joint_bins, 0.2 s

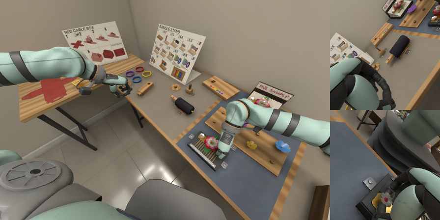R joints 76 48 -78 99 -96 103 51, 367 -124 816, -9 -8 -99, -93 35 5, 3, tips 14 27 90, 15 47 91, 5 37 56. L joints 45 113 -37 126 126 -47 1, 421 317 992, 0 0 -100, -76 65 0, 0, tips 14 -33 90, 16 -42 91, 6 -37 57. Torso joints 202. Base. Camera 162 29 1315, 57 24 -79, 32 -94 -6

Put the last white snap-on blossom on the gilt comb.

128 128 128 128 128 128 128 4 128 126 129 128 129 129 128 128 128 128 128 128 128 128 128 128 0 128 128 128 128 128 128 128 128 128 128 128 128 128
